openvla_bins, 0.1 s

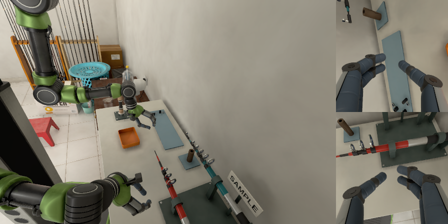R -80 286 555, 54 56 63, 28 59 -76, 20, tips 0 -19 145, 12 18 146, -12 17 147. L -96 73 932, 68 66 33, -73 54 42, 24, tips 0 21 145, 12 -20 146, -12 -20 146. Base. Camera 747, 9 -79 -61

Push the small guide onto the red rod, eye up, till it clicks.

128 128 128 128 128 128 40 128 128 128 128 128 128 128 128 128 129 120 143 137 119 133 48 128 128 128 128 128 128 128 128 128 128 128 128
